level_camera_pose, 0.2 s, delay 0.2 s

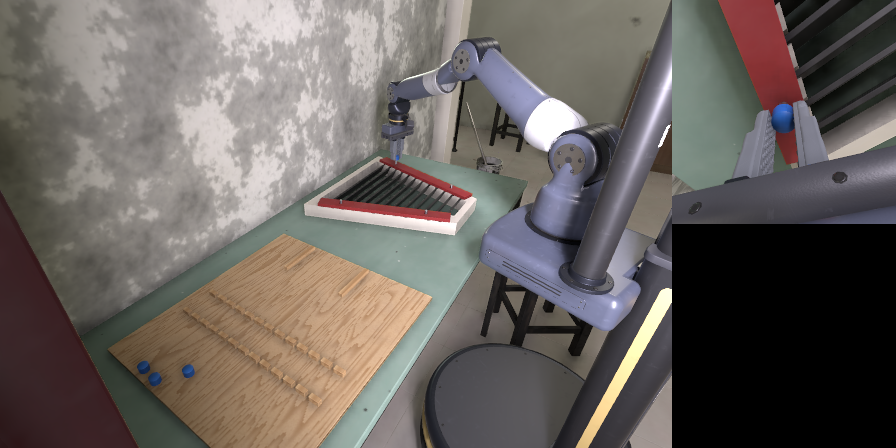R 204 534 1320, 0 100 0, -82 0 -58, 19. Base. Camera 615, -1 53 85, 100 3 0
R551633580500600500418500442019 B500500500

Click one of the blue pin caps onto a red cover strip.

R551634580500600500418500442000
